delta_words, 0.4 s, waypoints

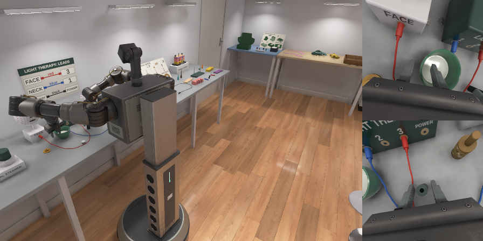R -701 861 1459, -36 90 25, 56 0 83, 42. L -865 858 1306, -29 90 34, 55 -13 82, 42. Base. Camera 909, 1 49 87, 100 -1 0

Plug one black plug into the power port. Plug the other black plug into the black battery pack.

R right 59 up 143 near 7 tipaway 0 L right 33 up 109 near 34 cw 1 close 1 B500500500
